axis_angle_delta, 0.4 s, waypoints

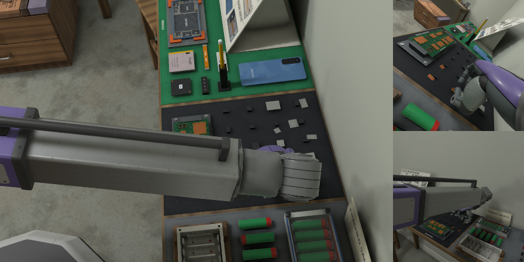R 752 -146 27, -7 1 -100, 16 99 0, 0, tips 18 35 104, 19 61 105, 7 37 87, -9 31 79, -18 32 70. Base. Camera 553 -608 908, 10 58 -81, 95 -30 -10

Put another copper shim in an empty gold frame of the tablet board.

position: 0.0 0.0 -1.7; thumb: 0.0 0.0 0.0; index: 0.0 0.0 0.0; middle: 0.0 0.0 0.0; ring: 0.0 -0.1 -0.1; little: 0.0 0.0 0.0
base: 0.0 0.0 0.0
